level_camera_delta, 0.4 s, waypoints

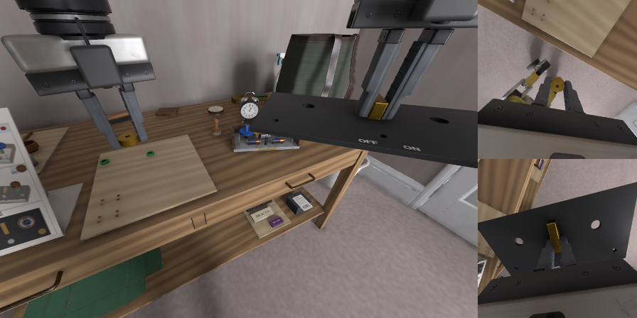R 163 74 197, 1 100 0, 94 -1 -34, 14. L -165 127 219, 0 100 0, 77 1 64, 26. Base. Head 0 38. Camera 1178, 0 61 79, 100 0 0

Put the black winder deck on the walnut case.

R501499499500499501487 L500500499500500500474 B502500511 E500500
